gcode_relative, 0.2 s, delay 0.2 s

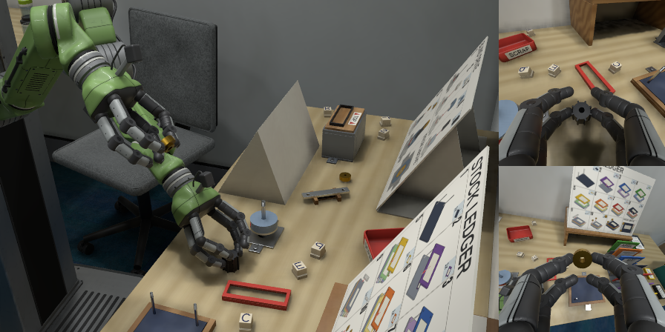R 542 -390 310, 75 -31 -58, -18 -94 28, 22, tips 18 -18 147, 18 20 147, -18 14 145, -18 -14 145. L 608 -278 41, 73 -38 -57, -46 -89 0, 25, tips 18 20 147, 18 -20 146, -18 -22 147, -18 22 147. Base. Camera 900 -1093 741, -25 82 -51, 96 28 -3

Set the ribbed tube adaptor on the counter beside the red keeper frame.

T1 G91 G1 X0.0 Y0.0 Z0.0 A0.0 B0.0 C0.0 S7.5
T1 M100 (index) 0.0 1.7 0.0
T1 M100 (middle) 0.0 1.2 -0.3
T1 M100 (ring) 0.0 -1.8 0.2
T2 G91 G1 X0.0 Y0.0 Z0.0 A0.0 B0.0 C0.0 S34.1
T2 M100 (thumb) 0.0 6.2 0.7
T2 M100 (index) 0.0 -6.9 0.3
T2 M100 (middle) 0.0 -6.9 0.6
T2 M100 (ring) 0.0 6.7 0.4
